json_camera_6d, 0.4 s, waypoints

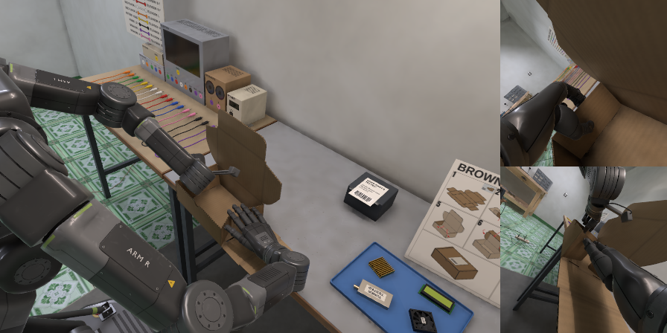R -16 220 951, -29 36 89, -41 -89 22, 30, tips 56 104 75, 27 144 97, 5 153 102, -17 145 97, -40 123 85. L -167 34 1076, -14 50 85, 19 86 -47, 28, tips 16 -22 124, 23 -65 125, 7 -66 124, -10 -40 63, -22 -39 57. Base. Camera 1555, 6 -79 -61
{"right": {"position": [-0.016, 0.220, 0.951], "rotation": [-0.865, 0.298, -0.403, -0.409, -0.885, 0.222], "gripper": 0.030, "thumb": [0.056, 0.104, 0.075], "index": [0.027, 0.144, 0.097], "middle": [0.005, 0.153, 0.102], "ring": [-0.017, 0.145, 0.097], "little": [-0.040, 0.123, 0.085]}, "left": {"position": [-0.167, 0.034, 1.076], "rotation": [0.972, -0.101, 0.214, 0.194, 0.859, -0.473], "gripper": 0.028, "thumb": [0.016, -0.022, 0.124], "index": [0.023, -0.065, 0.125], "middle": [0.007, -0.066, 0.124], "ring": [-0.010, -0.040, 0.063], "little": [-0.022, -0.039, 0.057]}, "base": [0.000, 0.000, 0.000]}

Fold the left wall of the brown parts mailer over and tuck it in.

{"right": {"position": [-0.020, 0.231, 0.955], "rotation": [-0.860, 0.278, -0.429, -0.414, -0.871, 0.266], "gripper": 0.028, "thumb": [0.055, 0.104, 0.075], "index": [0.027, 0.140, 0.101], "middle": [0.004, 0.153, 0.103], "ring": [-0.018, 0.144, 0.097], "little": [-0.035, 0.107, 0.098]}, "left": {"position": [-0.166, 0.034, 1.076], "rotation": [0.972, -0.099, 0.214, 0.191, 0.862, -0.470], "gripper": 0.008, "thumb": [0.015, -0.030, 0.123], "index": [0.024, -0.061, 0.125], "middle": [0.007, -0.063, 0.124], "ring": [-0.010, -0.041, 0.061], "little": [-0.021, -0.040, 0.055]}, "base": [0.000, 0.000, 0.000]}
